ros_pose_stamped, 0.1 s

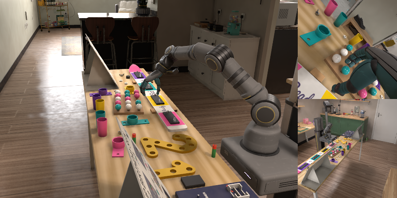R 394 -424 91, 1 -2 -100, 100 2 1, 56, tips 13 5 105, 18 73 105, 3 73 105. Base. Camera 761 880 589, -25 -90 -36, -97 26 2
pose: {position: {x: 0.3943, y: -0.4239, z: 0.0914}, orientation: {x: 0.701, y: 0.714, z: -0.002, w: 0.010}}
gripper: {position: 0.0560}
thumb: {thumb_x: 0.0131, thumb_y: 0.0047, thumb_z: 0.1047}
index: {index_x: 0.0179, index_y: 0.0733, index_z: 0.1050}
middle: {middle_x: 0.0034, middle_y: 0.0734, middle_z: 0.1053}
base: {forward: 0.0000, left: 0.0000, turn_left: 0.000}

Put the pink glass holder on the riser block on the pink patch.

pose: {position: {x: 0.4335, y: -0.3640, z: 0.0919}, orientation: {x: 0.696, y: 0.718, z: -0.001, w: 0.008}}
gripper: {position: 0.0564}
thumb: {thumb_x: 0.0132, thumb_y: 0.0045, thumb_z: 0.1046}
index: {index_x: 0.0179, index_y: 0.0735, index_z: 0.1050}
middle: {middle_x: 0.0035, middle_y: 0.0736, middle_z: 0.1054}
base: {forward: 0.0000, left: 0.0001, turn_left: 0.000}
